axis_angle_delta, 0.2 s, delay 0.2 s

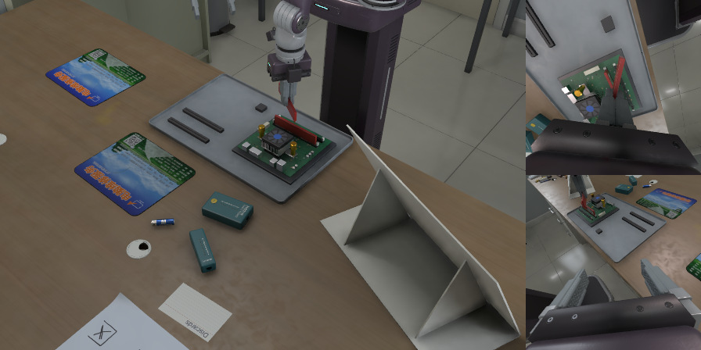R 275 -222 157, 40 70 -59, 88 -48 2, 94. L 388 177 118, 1 -1 -100, -87 48 -1, 5. Base. Camera 1269 980 1002, -51 -51 -69, -71 70 0

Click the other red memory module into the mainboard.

right position: 0.0 0.0 0.0; rotation: -0.45 -0.86 -0.26 0.1
left position: -2.0 3.1 -3.7; rotation: 0.00 0.01 1.00 30.6; gripper: 0.0
base: 0.0 0.0 0.0
